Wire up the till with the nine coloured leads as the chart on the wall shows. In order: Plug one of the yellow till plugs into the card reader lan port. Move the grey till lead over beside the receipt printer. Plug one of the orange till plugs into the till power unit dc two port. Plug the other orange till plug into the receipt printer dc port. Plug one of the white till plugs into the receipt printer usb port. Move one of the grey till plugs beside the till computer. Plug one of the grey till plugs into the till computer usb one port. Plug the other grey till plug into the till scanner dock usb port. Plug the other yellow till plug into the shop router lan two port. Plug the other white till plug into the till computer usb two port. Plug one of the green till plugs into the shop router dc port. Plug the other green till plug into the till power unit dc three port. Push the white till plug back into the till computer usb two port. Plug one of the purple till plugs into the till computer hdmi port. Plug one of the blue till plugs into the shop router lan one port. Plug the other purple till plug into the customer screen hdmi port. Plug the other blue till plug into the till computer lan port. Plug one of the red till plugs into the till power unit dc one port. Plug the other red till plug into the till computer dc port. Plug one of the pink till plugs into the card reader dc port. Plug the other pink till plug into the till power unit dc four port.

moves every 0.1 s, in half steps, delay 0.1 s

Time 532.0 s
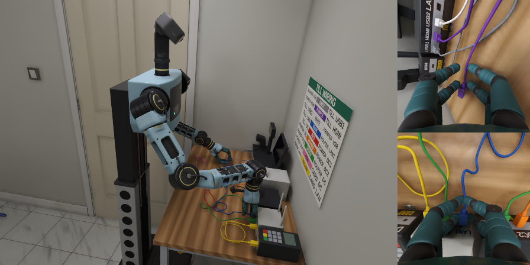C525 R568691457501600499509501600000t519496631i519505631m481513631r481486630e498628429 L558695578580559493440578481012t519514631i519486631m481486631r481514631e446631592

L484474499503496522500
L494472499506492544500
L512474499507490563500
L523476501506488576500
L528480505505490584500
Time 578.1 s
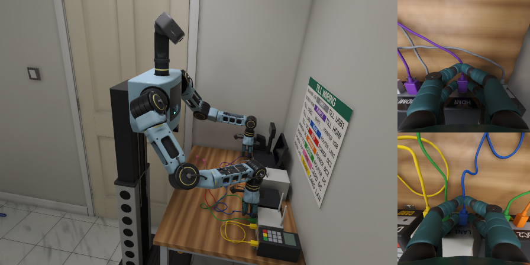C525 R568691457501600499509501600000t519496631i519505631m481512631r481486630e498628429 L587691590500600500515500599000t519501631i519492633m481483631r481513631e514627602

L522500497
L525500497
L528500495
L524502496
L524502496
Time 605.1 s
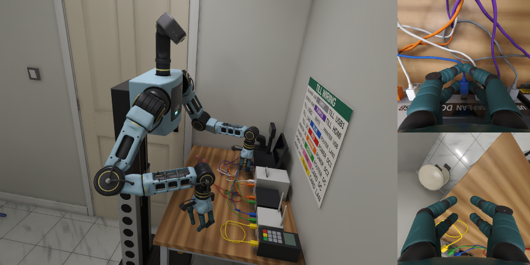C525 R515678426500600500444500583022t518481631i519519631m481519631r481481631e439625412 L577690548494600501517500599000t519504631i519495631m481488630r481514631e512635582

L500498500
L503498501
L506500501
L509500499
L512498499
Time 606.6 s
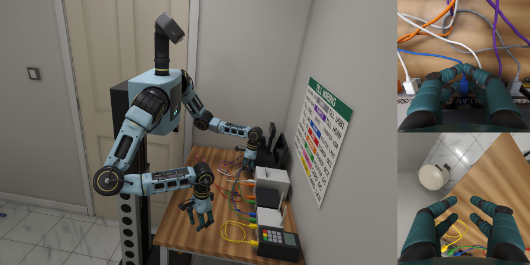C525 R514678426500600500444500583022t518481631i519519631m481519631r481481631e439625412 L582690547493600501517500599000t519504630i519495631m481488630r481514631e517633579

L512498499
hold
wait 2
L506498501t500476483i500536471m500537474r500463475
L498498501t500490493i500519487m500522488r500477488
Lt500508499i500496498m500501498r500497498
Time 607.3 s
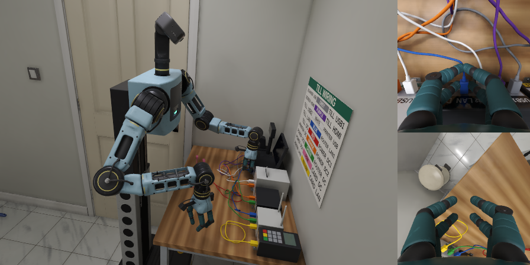C525 R514678426500600500444500583022t518481631i519519631m481519631r481481631e439625412 L582690547493600501517500599000t519504630i519495631m481488631r481514631e517633579

L498494501t499514501i500486501m500493501r500504501
L492474503499500496500t499515502i500484502m500493501r500505501
L481454504499496491500t500509502i500485502m500493501
L454440507498474490500t500502500i500494500m500497500r500503500
L426442510500448490500i500499500r500501500
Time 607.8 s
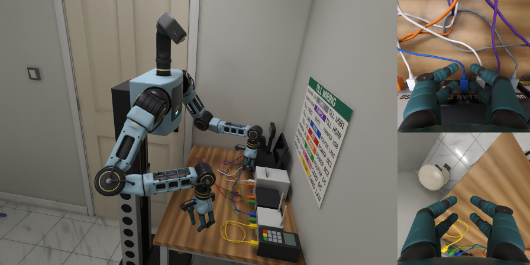C525 R515678426500600500444500583022t518481631i519519631m481519631r481481631e439625412 L579684547497600501513500599025t519520631i519479631m481480631r481520632e513635583

L408454511500428493500i500502500m500501500r500499500e414536509
L403472511501420497500e407534496
L415484510500426500500
L434492510501440502500
L459496507501462502500
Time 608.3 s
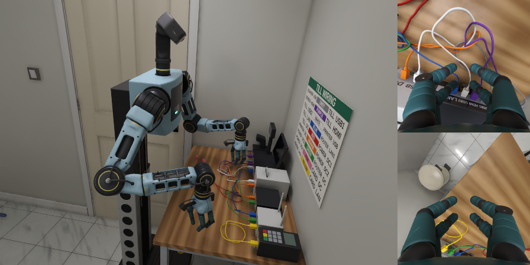C525 R515678426500600500444500583022t518481631i519519631m481519631r481481631e439624412 L563678549501600500468500595022t519519631i519481631m481481631r481519631e496641583

hold
L490500502
hold
hold
hold
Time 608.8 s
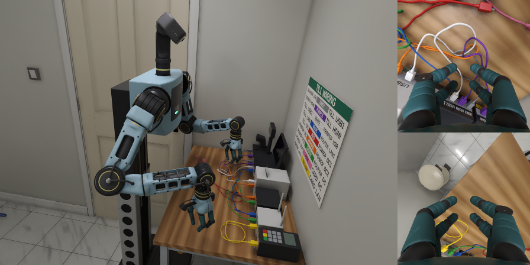C525 R515678426500600500444500583022t518481631i519519631m481519631r481481631e439624412 L560678550500600500457500590022t519519631i519481631m481481631r481519631e493642583

B499499495
B496497481
L498498501 B491495463
B487493449
B485492445
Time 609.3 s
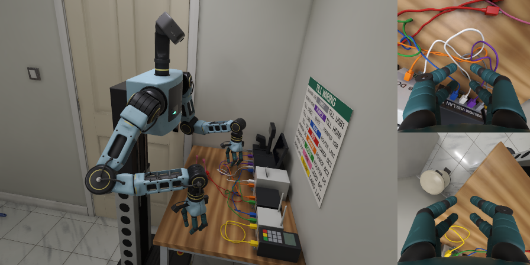C525 R503678419500600500452500588022t518481631i519519631m481519631r481481631e426624412 L559678538500600500466500594022t519519631i519481631m481481631r481519631e496642578

B487492450
B491494463
B496497482
hold
hold
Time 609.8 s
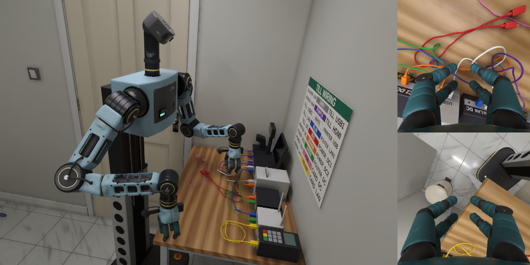C525 R487678412500600500462500593022t518481631i519519631m481519631r481481631e411625414 L556678524500600500477500597022t519519631i519481631m481481631r481519631e498642571

hold
hold
hold
L487500509500484500500t500501500i500499500m500499500r500501500
L476502519500466500500
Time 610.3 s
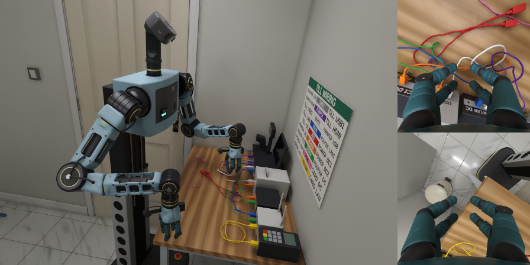C525 R487678413500600500462500592022t518481631i519519631m481519631r481481631e411624414 L556678525500600500475500597022t519519631i519481631m481481631r481519631e498642571

L461504532500444500500
L447504539500426500500
L437506546500414500500
L434506548500410500500
L432506549500408500500
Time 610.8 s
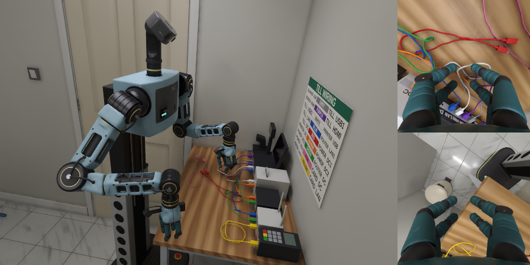C525 R487678413500600500462500592022t518481631i519519631m481519631r481481631e411624414 L545679533500600499427501568024t519520631i519480631m481480631r481520632e483643571

L434506548500406500500
L434508548501406502500
L435512547501406502500
L438528543501408502500e403474458
L443542537503412501500e409470456
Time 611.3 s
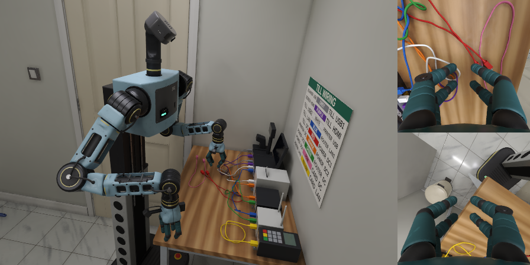C525 R487678413500600500462500592022t518481631i519519631m481519631r481481631e411625414 L533681542500600499401500514024t519520631i519480631m481480631r481520632e462640566

L453550527503424501500e432472472
L465550519503440501500e454480493
L479536512500464500500e476488504
hold
hold
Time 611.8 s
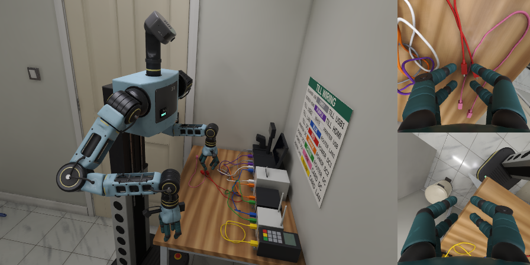C525 R487678413500600500462500592022t518481631i519519631m481519631r481481631e411624414 L526689546500600500403500475024t519520631i519480631m481480631r481520632e452636563

hold
hold
L500512507488496496500
L502526513477494494500
L501540516475494493500
L502546510481494494500
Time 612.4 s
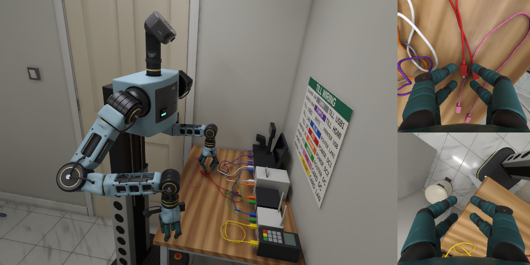C525 R487678412500600500462500592022t518481631i519519631m481519631r481481631e411624414 L526692546502600493404500472024t519520631i519480631m481480631r481520632e450635564

L504536495496496498500
L510522479511498502500
L513510466521500505500
L515506463523500506500e538520488
L511502473e532514497
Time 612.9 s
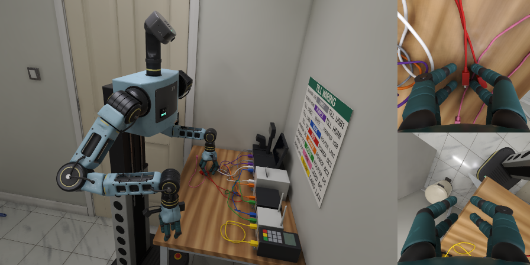C525 R487678413500600500462500592022t518481631i519519631m481519631r481481631e411624414 L528698544502600494404500471024t518520631i519480631m481480631r481520631e453637561

L507502485508500502500
L502502496503500501500
Lt500501501
hold
hold
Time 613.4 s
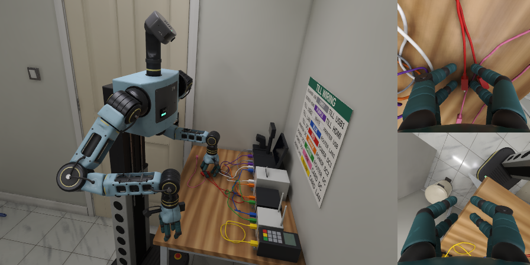C525 R487678413500600500462500592022t518481631i519519631m481519631r481481631e411624414 L529698541500600500404500471024t518519631i519480631m481480631r481519631e456638562

Lr500501500
L500502500t500495500i500506500m500506500r500494500
L501502497
L502502496t500495500m500506500r500494500
Lt500495500i500506500m500506500r500494500
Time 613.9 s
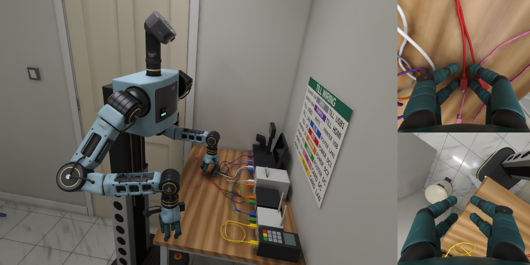C525 R487678413500600500462500592022t518481631i519519631m481519631r481481631e411624414 L529698541500600500404500471015t518516631i519484631m481484631r481515632e456638561

Lt500495500i500506500m500506500r500494500
Lt500495500i500506500m500501500r500498500
Lt500494500i500506500m500500499r500499499
Lt500494500i500506500
L502492499500504500500t500494500i500506500
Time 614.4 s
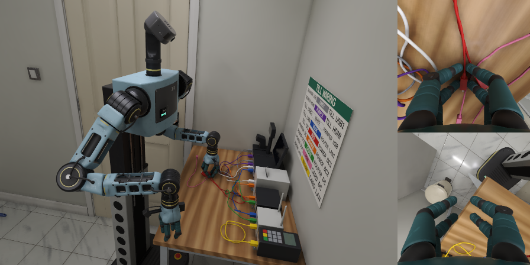C525 R487678413500600500462500592022t518481631i519519631m481519631r481481631e411624414 L529698540500600500404500471001t518509632i519492631m481485632r481514632e456638561

L504470495500510500500t500497499i500506499
L506448481500526500500t500497498i500504498m500503499r500497499
L509434457500548500500t500486493i500519490m500518492r500482492
L514436432500570500500t500476486i500533477m500533481r500467480
L517450415500582500500t500468478i500542464m500541469r500458468
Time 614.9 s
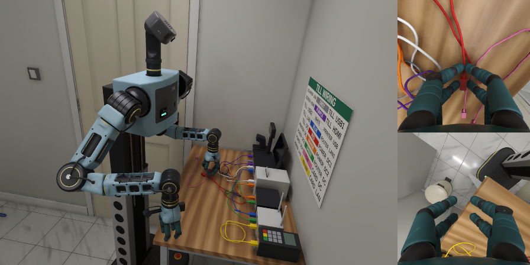C525 R487678413500600500462500592022t518481631i519519631m481519631r481481631e411624414 L531689534501600500400501493000t518507632i519494632m481487631r481512631e460640563

L518462407500590500500t500469479i500541465m500540470r500459469
L519472404499592503500
L522476409499594503500i500540466
L530480416498594501500
L541482425498594501500
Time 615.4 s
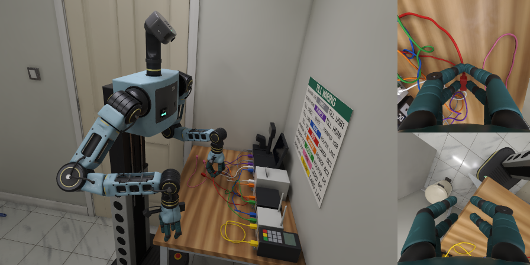C525 R487678413500600500462500592022t518481631i519519631m481519631r481481631e411624414 L535683517500600501413500550000t518506631i519496631m481488631r481511631e477644562

L549486434498594501500
L557488441498592501500t500471480
L559490445498592501500
L567492449498592501500
L580498454497590499500
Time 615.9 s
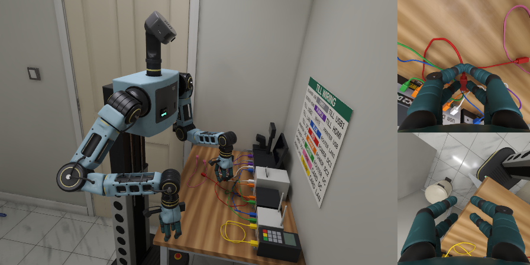C525 R487678413500600500462500592022t518481631i519519631m481519631r481481631e411624414 L545680503500600501462499593000t518506631i519496631m481488631r481511631e498642558

L596508463497582499500
L607524475497566499500
L599538485497548499500
L571550494497528499500
L542548500
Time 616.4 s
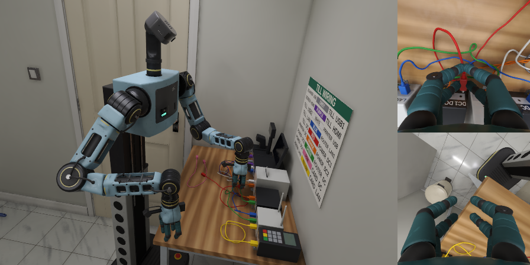C525 R487678412500600500462500592022t518481631i519519631m481519631r481481631e411624414 L564685496500600501511499599000t518506631i519496631m481488631r481511631e515635553

L518532502
hold
L501504502499500498500
hold
L498500501
